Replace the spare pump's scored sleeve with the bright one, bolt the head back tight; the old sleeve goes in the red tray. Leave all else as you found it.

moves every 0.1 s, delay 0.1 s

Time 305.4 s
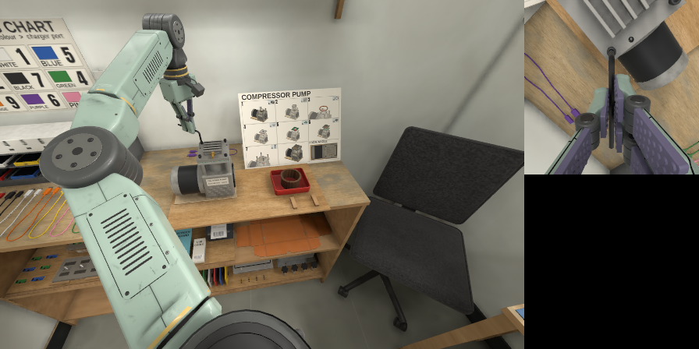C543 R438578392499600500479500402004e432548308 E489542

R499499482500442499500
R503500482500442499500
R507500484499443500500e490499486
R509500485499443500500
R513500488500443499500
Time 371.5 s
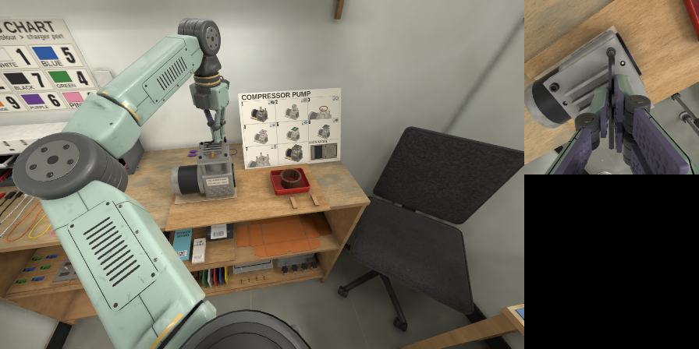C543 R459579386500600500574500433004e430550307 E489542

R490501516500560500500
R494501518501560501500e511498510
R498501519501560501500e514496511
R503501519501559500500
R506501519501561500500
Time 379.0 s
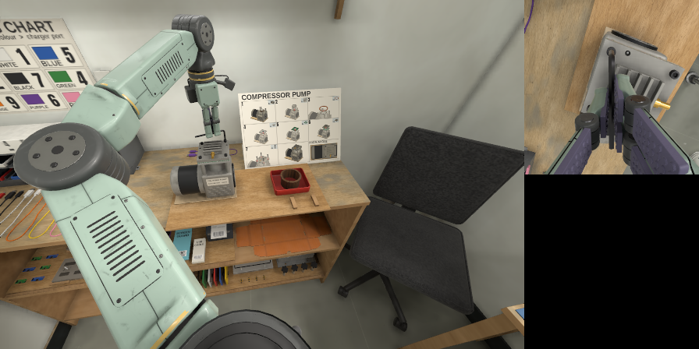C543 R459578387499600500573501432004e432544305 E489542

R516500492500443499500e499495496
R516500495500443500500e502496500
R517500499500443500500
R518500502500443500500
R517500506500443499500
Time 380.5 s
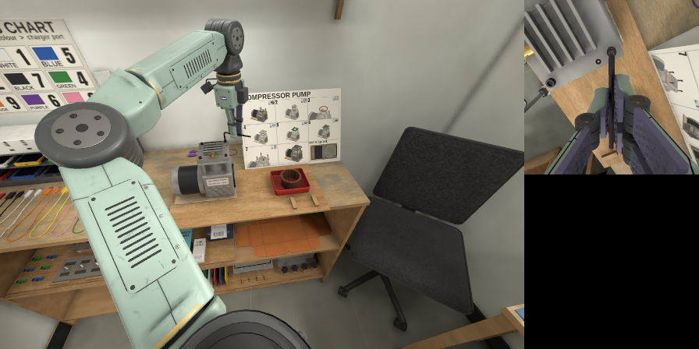C543 R474580390500600500531500595004e439540310 E489542

hold
R496501494500524500500
R492501487500548500500
R487500487500557499500
R485500489499559500500
R483501493500559500500
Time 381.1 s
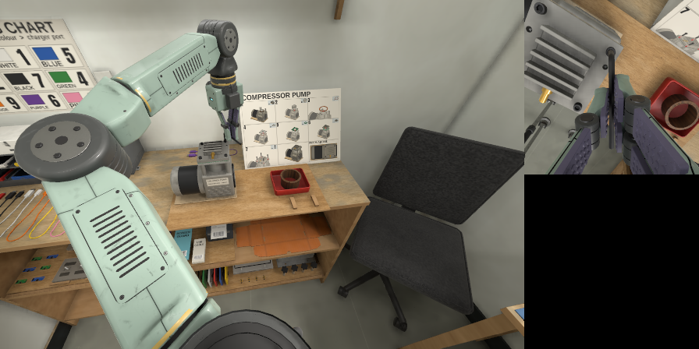C543 R470580385500600500589500546004e433543306 E489542

R482501496500558500500
R481501501500557500500
R482500505500559501500
R484501508500558501500
R486501511501558501500e503503505
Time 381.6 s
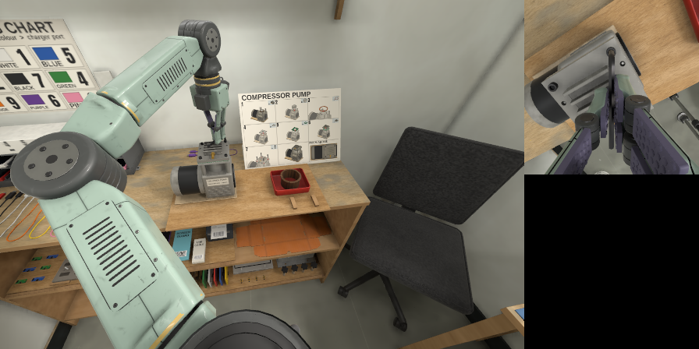C543 R460580386500600499582499443004e430549306 E489542

R489501514501557500500e507498506
R492501517500558500500
R496500518501558501500
R500500519501557501500
R504500519501559500500
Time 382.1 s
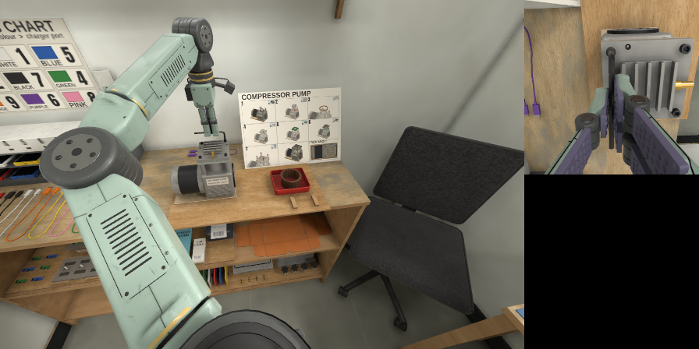C543 R456579395500600499479499402004e436549312 E489542

R507501518501559500500
R511501515501558500500
R514501513500559500500
R517501510500559500500
R517500506500553499500
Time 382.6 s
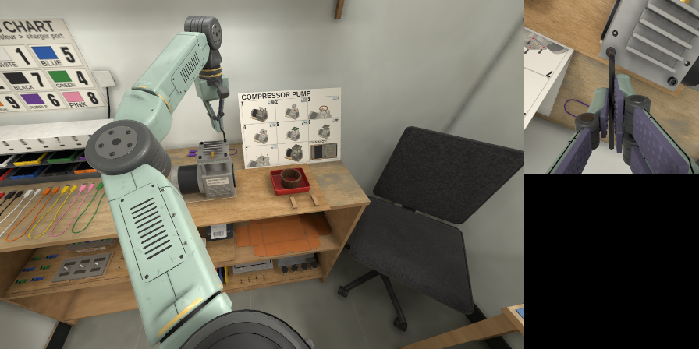C543 R462579402499600500404499472004e444550319 E489542

R510497503500531499500
R502494500500504500500
R493493497501475500500
R487497494500454500500
R484500491500445499500
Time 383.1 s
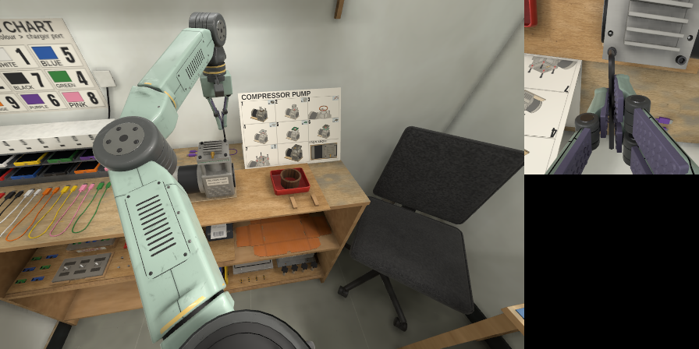C543 R460578401500600500416500445004e444549319 E489542

R486500489500443500500
R490499486500443500500
R493500483500442500500
R496500482500443499500
R500500482499443499500
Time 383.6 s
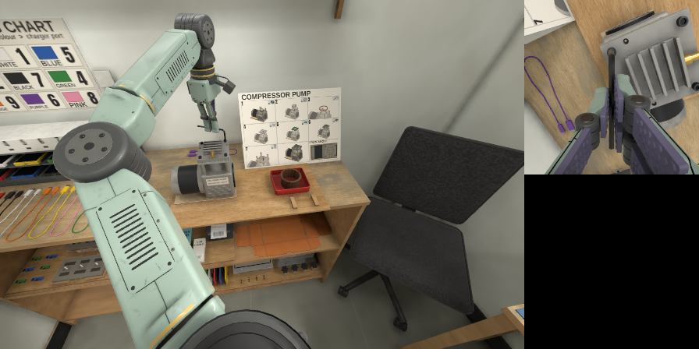C543 R456578392500600501507501400004e435548311 E489542

R504499483499442499500
R508500484500442500500
R511500486500444500500
R513500488499443499500
R515500492499443499500e500493496
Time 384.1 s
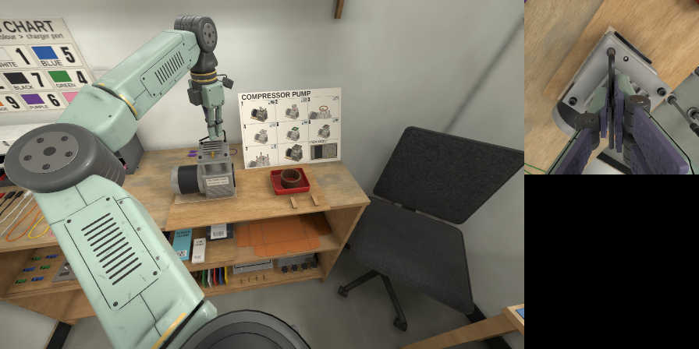C543 R462578385500600500591500458004e431544304 E489542

R517500495500442500500e502494499
R518500499500443500500e505495503
R518500502500443500500e508493504
R517500506500444500500
R515500510500442500500
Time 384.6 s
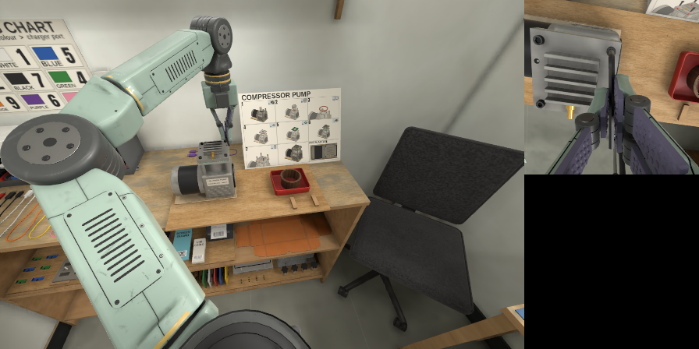C543 R470578385500600500587500550004e434540306 E489542

R512499513500443499500
R509500514500446500500
R505501509501466500500
R502503503
R500504500
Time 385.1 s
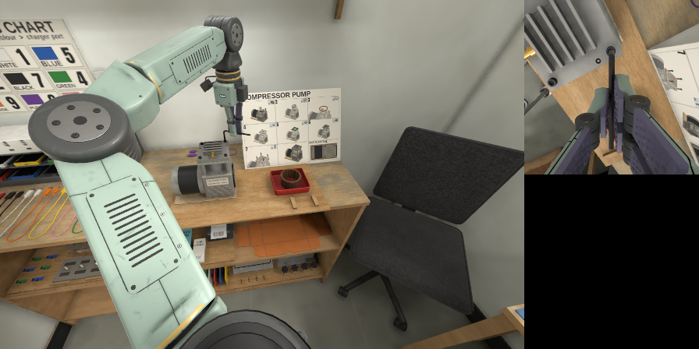C543 R474579390500600500531500595004e440537309 E489542

R500505500500500500500
R500504500
hold
hold
R496501494499524500500
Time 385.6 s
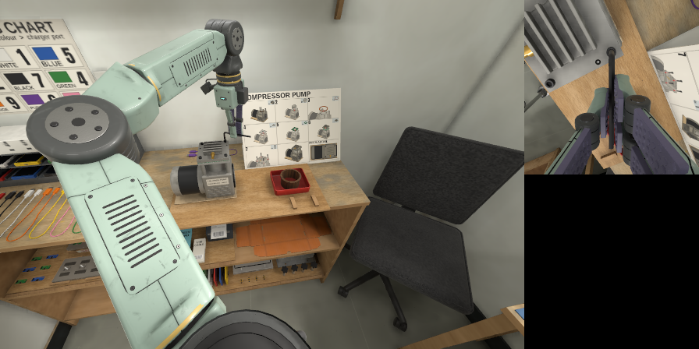C543 R474580391500600501531500595004e440537309 E489542

R492501487499548500500
R488501486500558500500
R485501489500559500500
R483500493499558500500
R481500496499559500500
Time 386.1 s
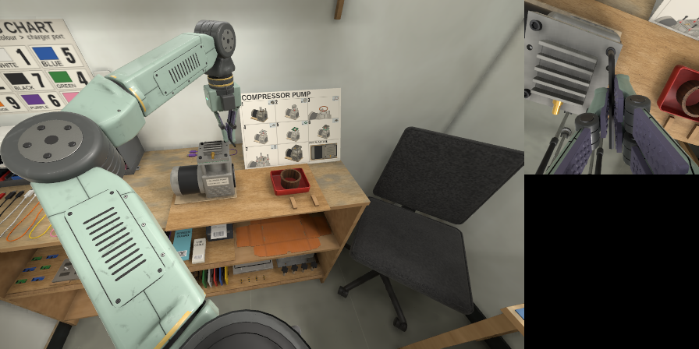C543 R468580384500600500596500526004e432542305 E489542

R481501501500559500500
R482501504500559501500
R483501508501559501500
R485501512501559500500
R488501515500559500500
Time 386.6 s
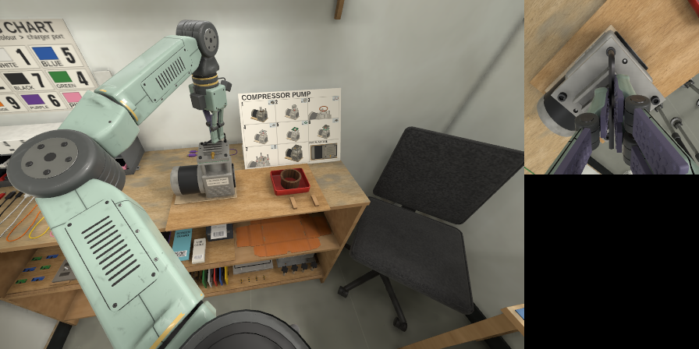C543 R458580388501600500560499420004e430548306 E489542

R492500517500559501500
R496501518501558501500
R499501518501558500500e513497511
R504501518501558500500e515496511
R507501518501559500500
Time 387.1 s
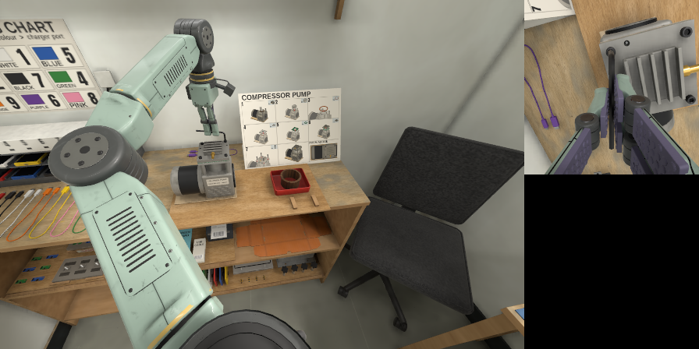C543 R457580397500600500459500409004e437548313 E489542

R511501516501558500500
R514501513500558500500
R517501510500559500500
R517500506500554499500
R510497503500531499500
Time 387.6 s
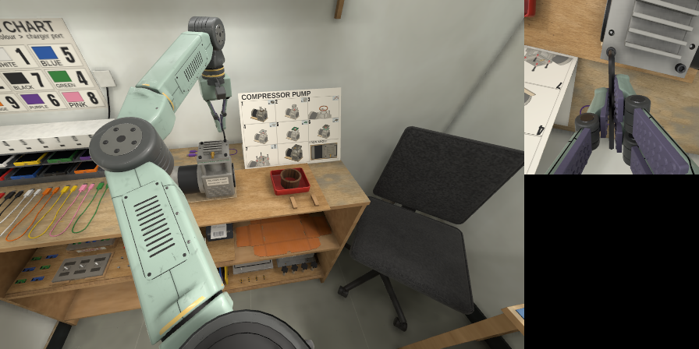C543 R464580403500600500401500487004e445550320 E489542

R501494500500503500500
R492494497501475500500
R486498495500454500500
R485500491500445500500
R487499488500443500500
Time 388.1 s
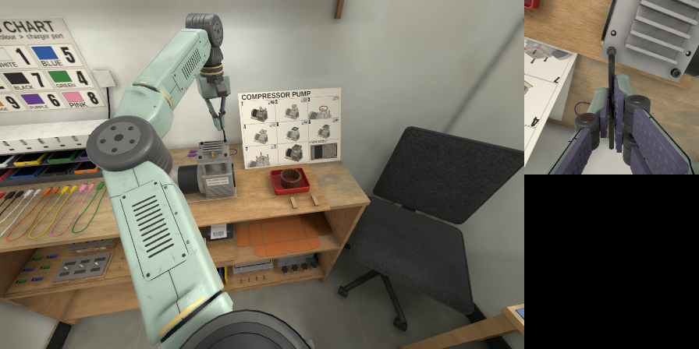C543 R459578400500600500430500429004e443548317 E489542

R489499485500442500500
R492499484500443499500
R497500483500443499500
R500500482500443500500
R504500482499442500500
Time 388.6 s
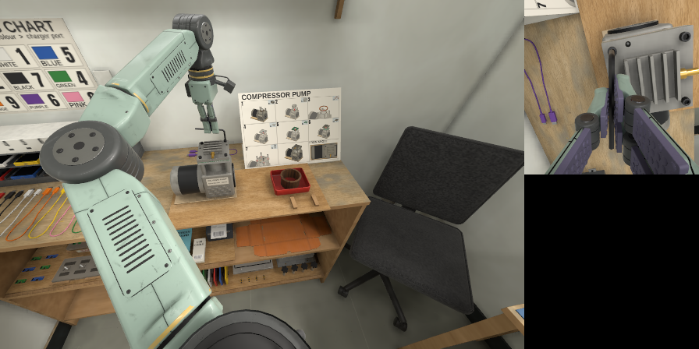C543 R456578392499600501518501402004e434546309 E489542

R508500484499443499500
R511500486500443499500
R513500488500443500500
R515500492500444500500e500494496
R517500495500442499500e502494499
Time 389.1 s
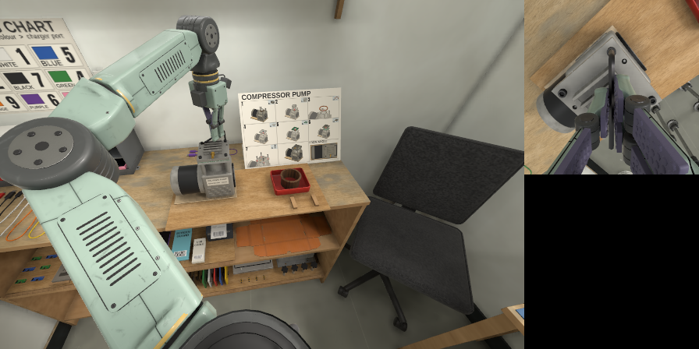C543 R463578384499600500597501478004e431541303 E489542

R518500499500443499500e506491501
R518499502500442500500
R517500506500442500500
R515500510500444500500e513495509
R512500513500443500500e511506515
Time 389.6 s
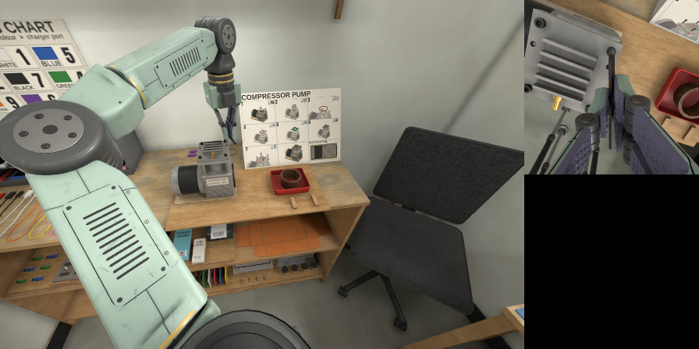C543 R472578387500600500567500575004e437537306 E489542

R510500513500447500500e511506514
R506502509500466500500
R502503503
R500504500
R499505500501500500500
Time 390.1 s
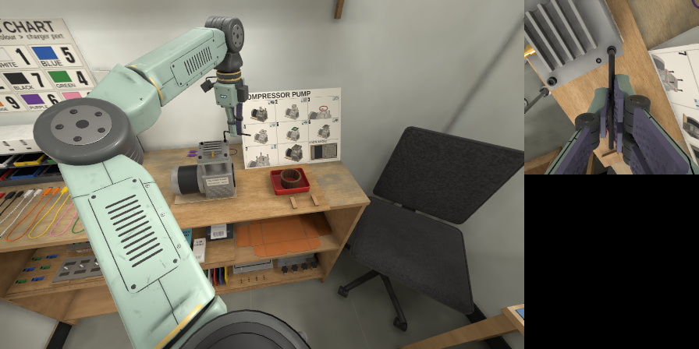C543 R474579390500600500532500595004e440538310 E489542

R500504500
hold
hold
R496501494499524499500
R492501487499548499500
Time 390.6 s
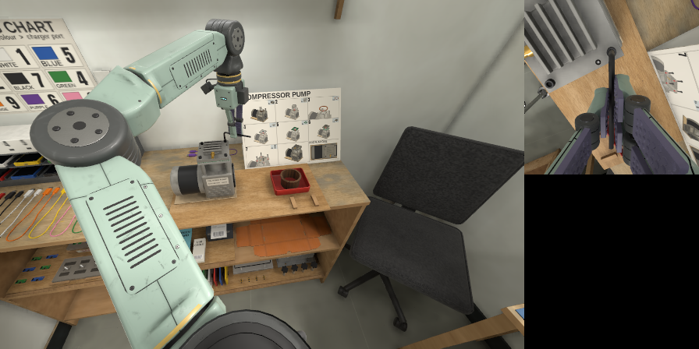C543 R473580389500600500552500585004e438539309 E489542

R488501486500558500500
R485501489500558500500
R483501493499558500500
R481501496499559500500
R481501501500559501500
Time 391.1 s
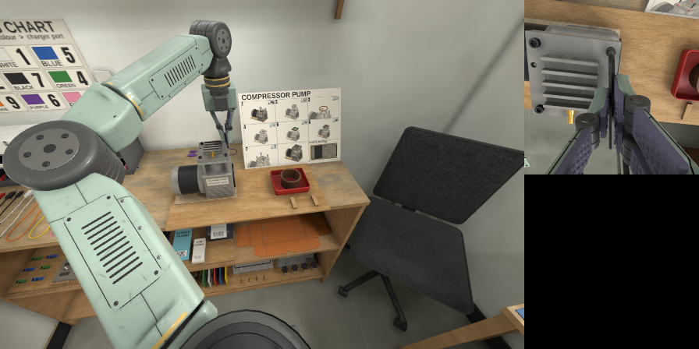C543 R465580384501600500600499495004e431545305 E489542

R482501504500558501500
R483501508500559501500
R485501512500558500500
R488501515500558500500e507499507
R492501517501558501500e510496508
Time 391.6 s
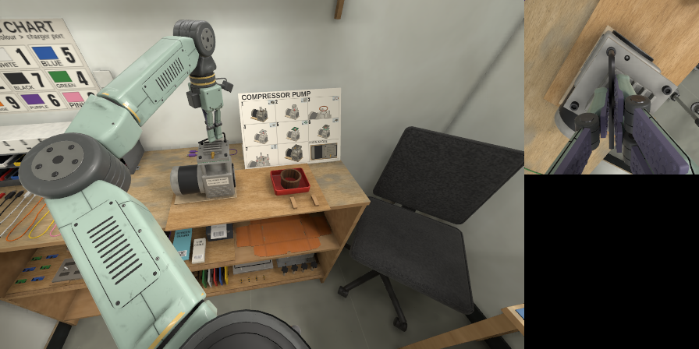C543 R457580388501600499551499414004e431549308 E489542

R496500518501557501500
R499500519501558500500
R504501518501558500500
R507501517501557500500
R511501516501559500500
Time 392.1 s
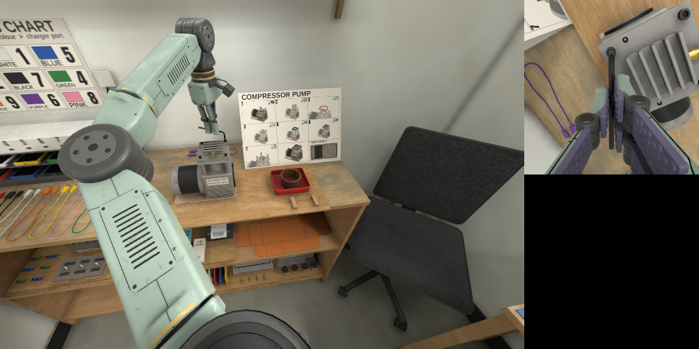C543 R457580398500600500450500414004e439550315 E489542

R514501513501559500500
R517501510501559500500
R517500507500554500500
R510497503500531500500
R501494500500503500500
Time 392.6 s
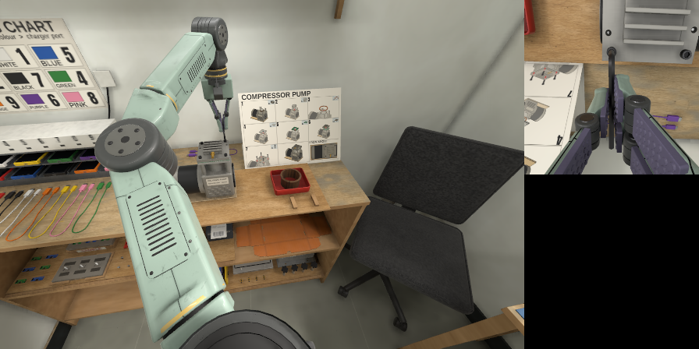C543 R464580403500600500401500488004e446550320 E489542

R492493497500475500500
R487497495500454500500
R485500491500444500500
R486500488500442500500
R489500485500443500500
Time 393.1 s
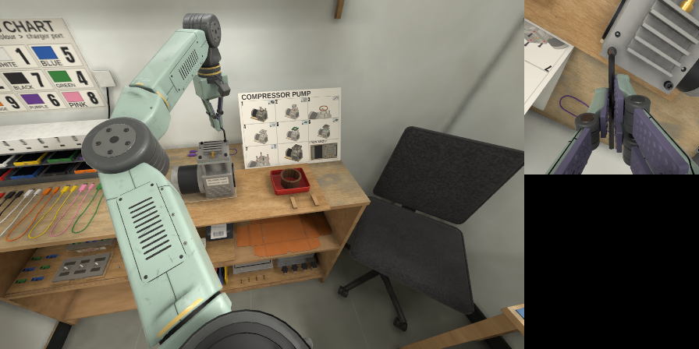C543 R458578398500600500446500416004e441549316 E489542

R492500483500443499500
R496500482500442499500
R500499482500442500500
R504500483500443500500
R508500483500442499500
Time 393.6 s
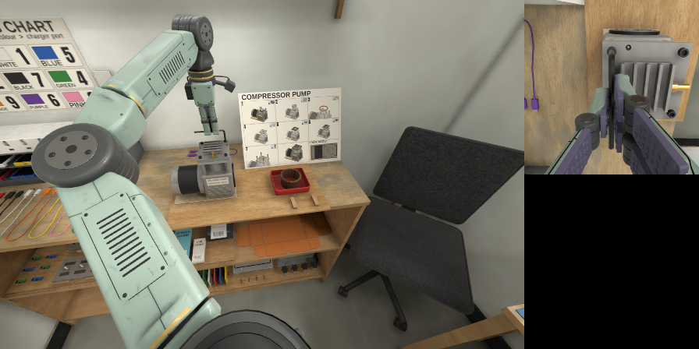C543 R457578390499600501538501407004e432546307 E489542

R511500485499442499500
R513499488499442500500
R516500492500442500500e500493496
R517500495500443500500e501497500
R518500499500442499500
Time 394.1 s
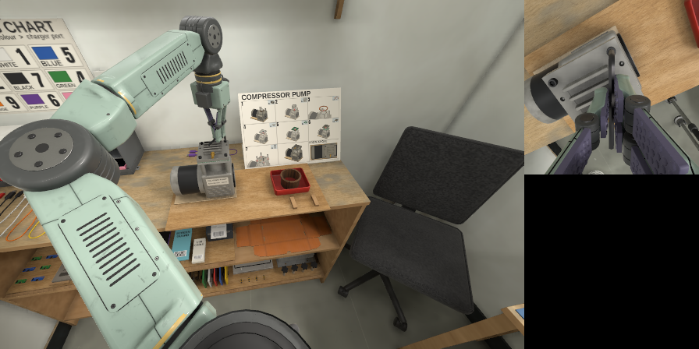C543 R465579384500600500600500500004e431543304 E489542

R518500502500442499500
R517500506500443500500
R515499510500443500500
R513500513500442500500e516494510
R510500514500446500500e514498511
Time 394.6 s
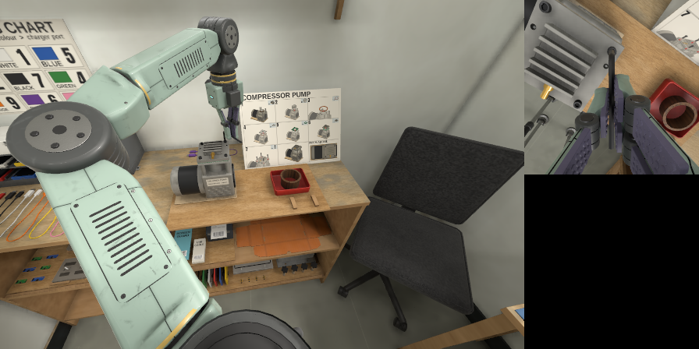C543 R473578388500600500558500581004e438537307 E489542

R505502509500467500500
R502502503501488500500
R500505500
R499506500
hold
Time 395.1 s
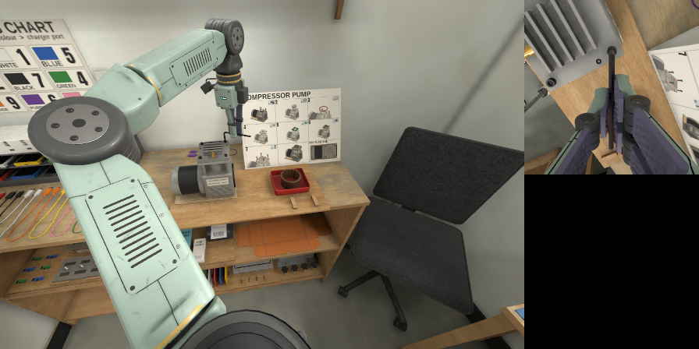C543 R474580390500600500532500595004e439538309 E489542

hold
R496501494500524500500
R492501488500548500500
R488501486500558500500
R485501489499558500500
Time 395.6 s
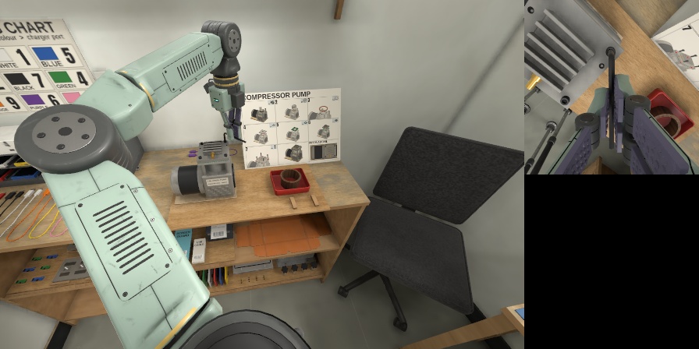C543 R472580386500600501576499565004e435540306 E489542

R482501493499559500500
R481501496499558500500
R481501501500558501500
R482501504500557501500
R483501509500558500500
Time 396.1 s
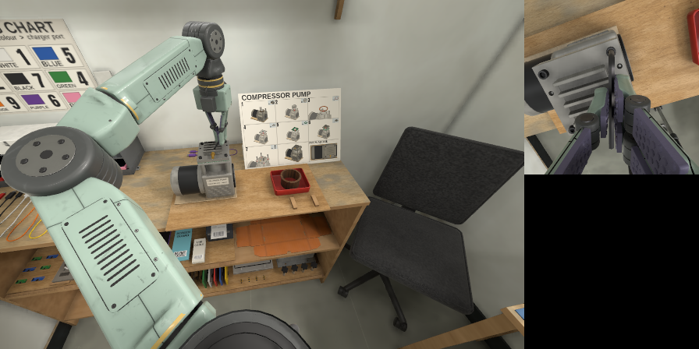C543 R462580385500600500593500463004e430547305 E489542

R485501512500558500500
R489501514501558501500
R492501516501558501500
R496501518501559500500e512497511
R499501519500559500500e515496512
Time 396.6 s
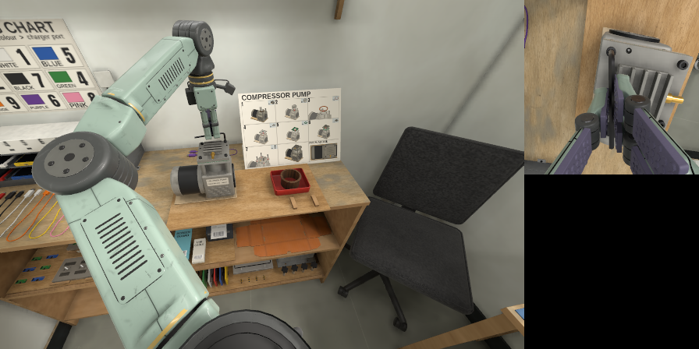C543 R456580392500600499512499401004e434549310 E489542

R504500519501559500500
R507500518501559500500
R511501516501558500500
R514501513501559500500
R517501509501558500500
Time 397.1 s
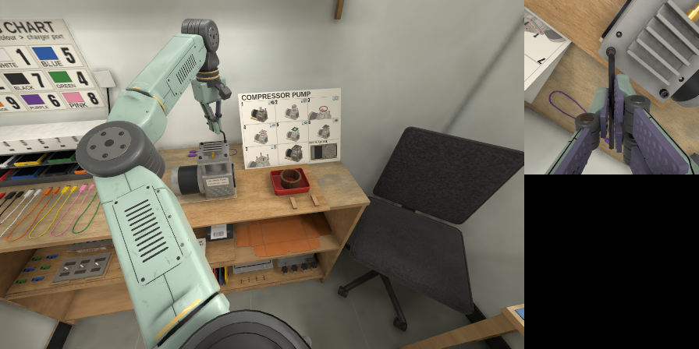C543 R461580401500600500412500452004e442550318 E489542

R517500506500554500500
R511497503500531500500
R502494500500504499500
R492493497500474499500
R485497494500452500500
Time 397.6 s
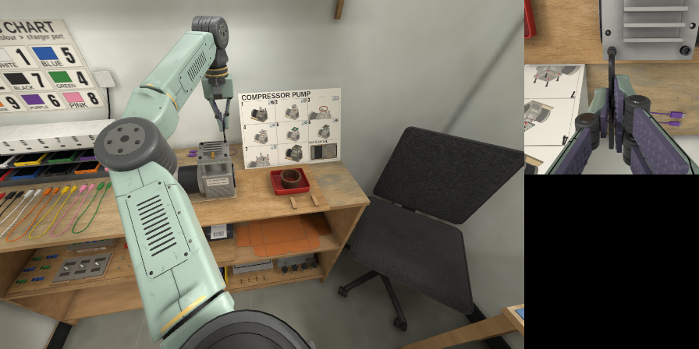C543 R462579402500600500407500462004e445549319 E489542

R484500491500443500500
R486500488500441500500
R490500485500442500500
R493500483500442499500
R497500481500441499500
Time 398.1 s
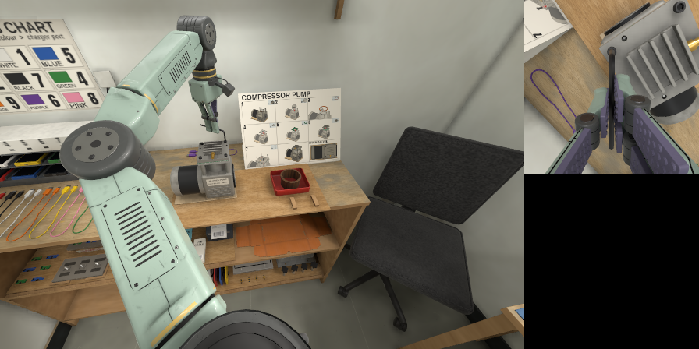C543 R456579395500600501480500402004e436548312 E489542

R501499481499441499500
R506499482499441500500
R509500484500441500500
R513500486500440500500
R515500489500441499500e499493494
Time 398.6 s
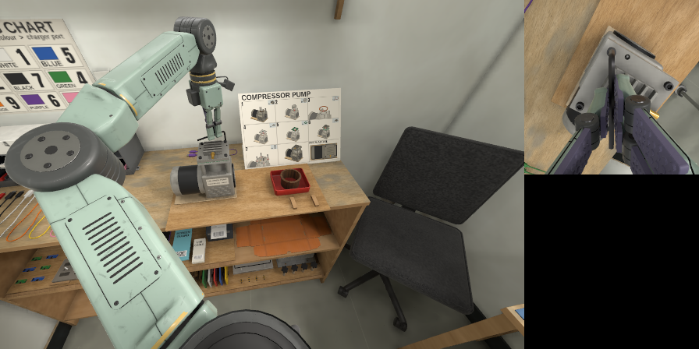C543 R461579385500600500585501447004e431543304 E489542

R517500493500441499500e501495498
R517500497500443499500e504493500
R518500501500442499500
R518500504500441500500
R517499508499441500500e514491508
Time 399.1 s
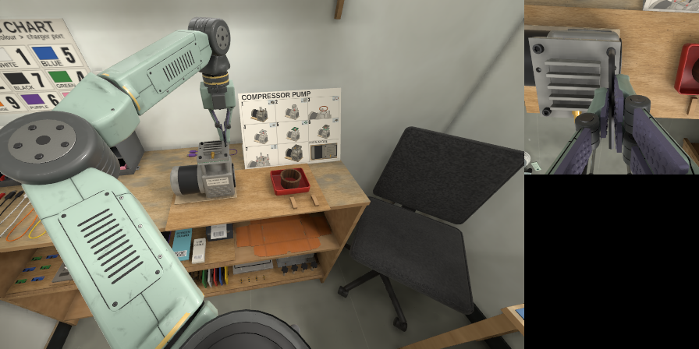C543 R470579385500600500587500550004e434538304 E489542

R515500512500440500500e515495511
R511500515500440500500e513503514
R508500517500440500500e514504515
R504500518501440500500e515499513
R500500519501440500500
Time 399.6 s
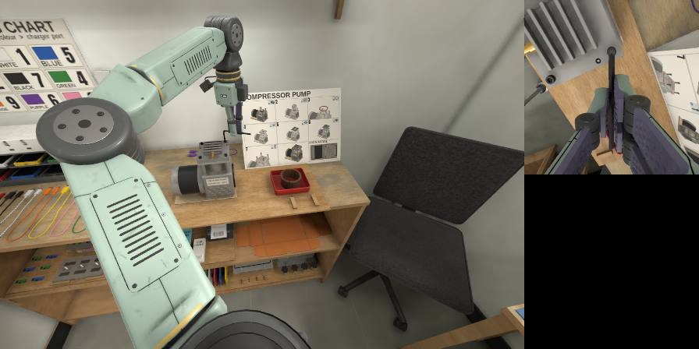C543 R475579393500600499504501600004e442538311 E489542

R496500518501441500500
R493500516500444500500
R495500510500464500500
hold
R499499501501497501500
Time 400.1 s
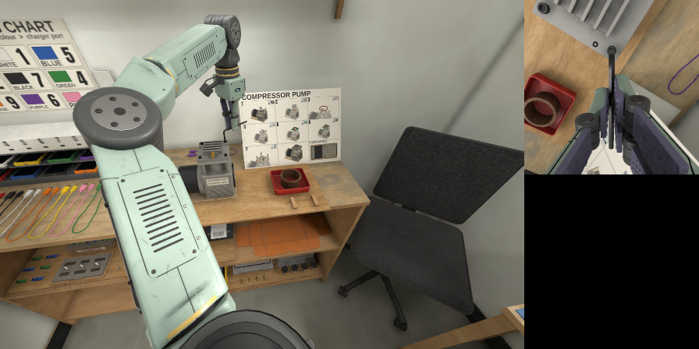C543 R472579400500600500434500575004e448536315 E489542

R499499500
R500500500500500500500
hold
R501502500
R501503500
R500505500
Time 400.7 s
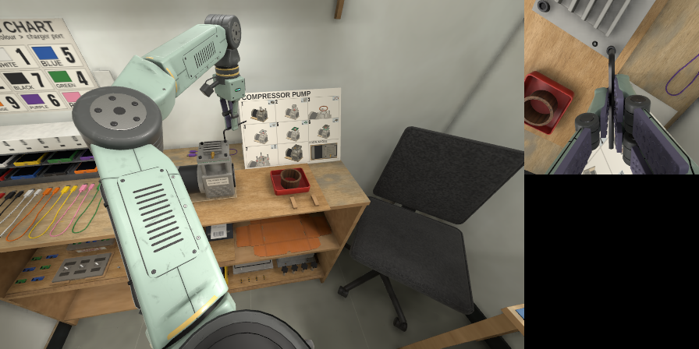C543 R472579400500600500433500575004e448536315 E489542

R500506499
hold
R500502500
hold
hold
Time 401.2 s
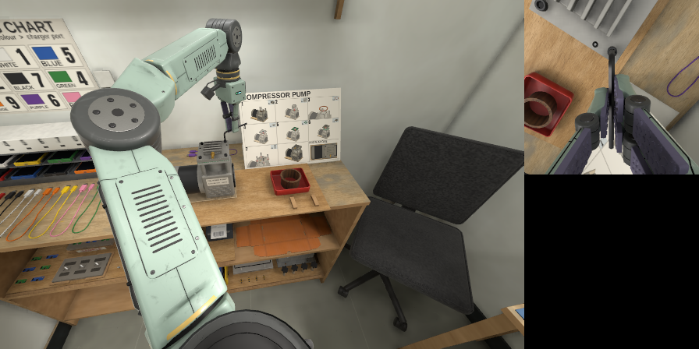C543 R472580400500600500433500575004e447537315 E489542

R504501493500525500500
R507501487500549500500
R505500483500559500500
R501500481499560499500
R497500481499561499500
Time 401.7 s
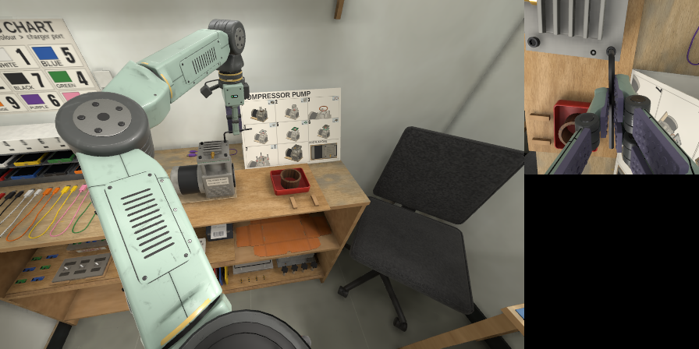C543 R475580394499600501496499600004e441538311 E489542

R493500482499559500500
R489500484499560500500
R486500486499560501500
R483501490500561501500
R481501494500560500500
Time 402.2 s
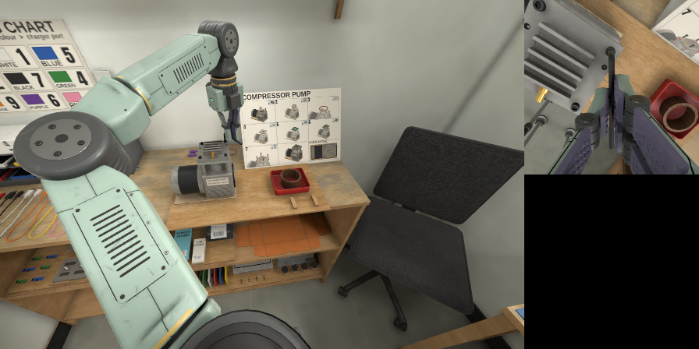C543 R470580385500600500587500548004e432543306 E489542

R480500498500560500500
R481500503500559501500
R482500507500561501500
R484501511500560500500
R486501514501561500500
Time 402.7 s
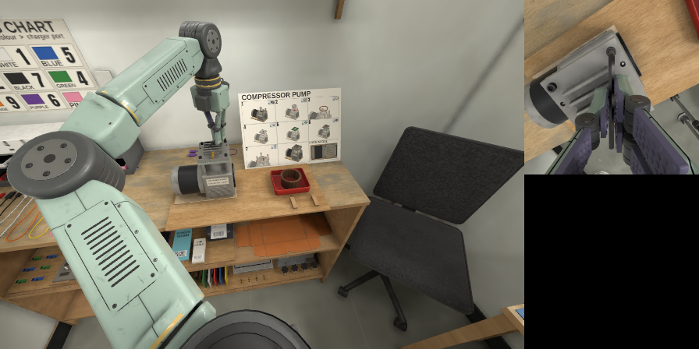C543 R460580386500600500582500443004e430549306 E489542

R490501517501560500500
R494501518501559501500e512497512
R498500519501559501500e514495512
R503500519501560501500
R505500518501555500500
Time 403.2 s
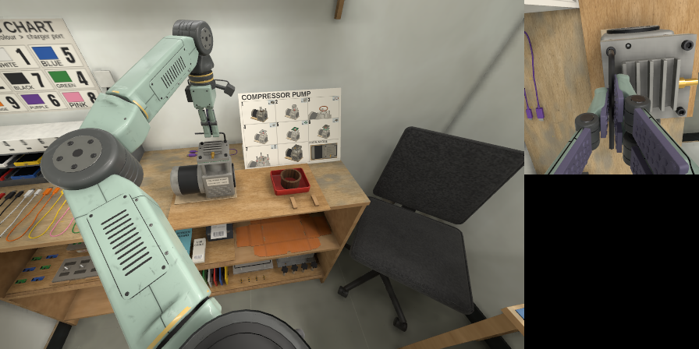C543 R456581395500600499485499401004e436550313 E489542

R504497510501530500500
R501493501501501500500
R498491491501473500500
R496491483500454499500
R498494478500446499500
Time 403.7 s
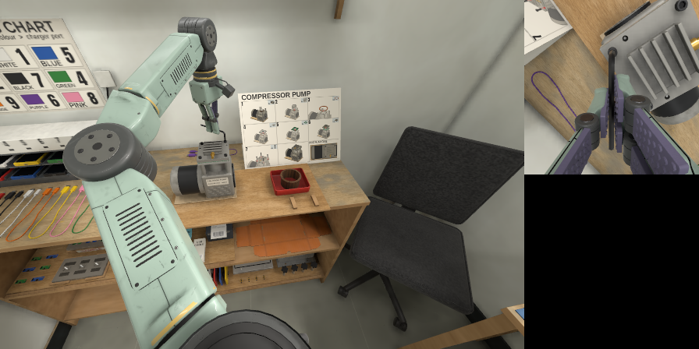C543 R456578394500600501484501401004e436548312 E489542

R501496478499446499500
R505495479499445500500
R509495480499445500500
R512496481500445499500
R514496482500445499500
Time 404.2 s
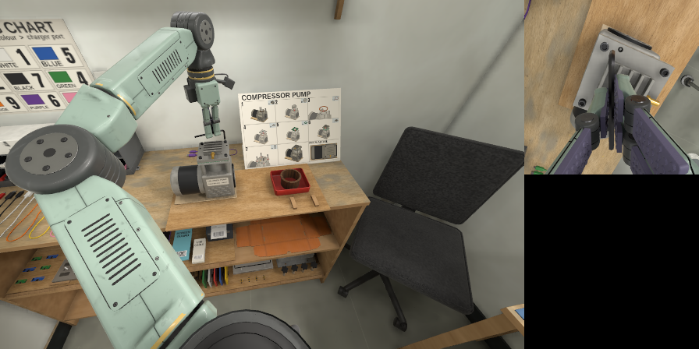C543 R460576383500600501576501435004e430543303 E489542

R517498483500444499500e496493490
R519499484499445500500
R520500487499444499500
R519499491500444499500
R517499494500445500500e504492499
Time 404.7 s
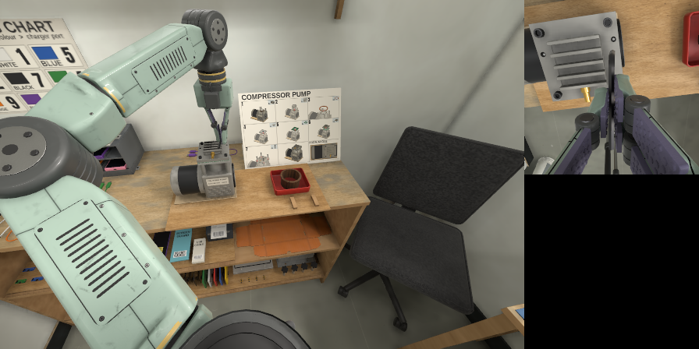C543 R469575376500600500598500522004e430536298 E489542

R516499497500445500500e503502506
R514500503500445499500e505502508
R512501507499444499500e507503510
R508501510500445500500e510498510
R504502513500445500500e508502510
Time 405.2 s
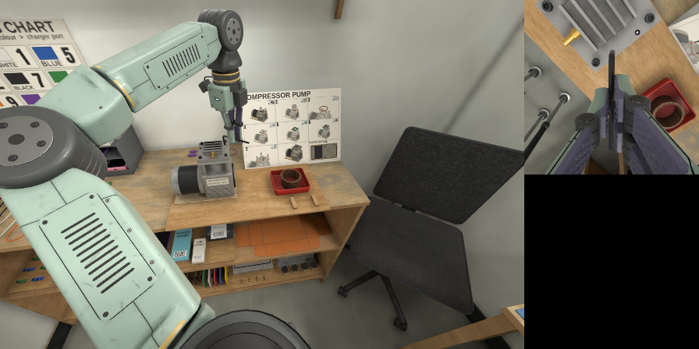C543 R476575377500600500531500595004e433537302 E489542

R500502514500445500500e507502509
R497502512500448500500e507497506
R498501506501467500500
R500501500501488500500
hold
